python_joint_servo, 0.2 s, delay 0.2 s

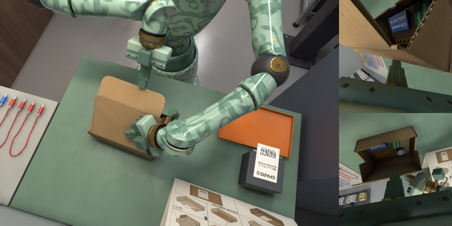R joints 101 5 -89 110 100 -122 145, 468 46 1003, 58 0 -82, 1 100 1, 0. L joints 88 27 -88 67 140 -67 15, 601 49 914, 0 -71 -70, 49 61 -62, 0. Torso joints 281. Base. Camera 741 188 1591, -34 -6 -94, -33 94 6
right.servo_j([1.771, 0.086, -1.557, 1.915, 1.742, -2.136, 2.531])
right.gripper.move(0.000)
left.servo_j([1.528, 0.478, -1.529, 1.173, 2.447, -1.170, 0.254])
left.gripper.move(0.000)
torso.move(0.281)
base.move(0.000, 0.000, 0.000)

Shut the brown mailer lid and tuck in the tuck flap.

right.servo_j([1.713, 0.077, -1.650, 1.963, 1.600, -2.130, 2.604])
left.servo_j([1.536, 0.480, -1.540, 1.194, 2.446, -1.161, 0.300])
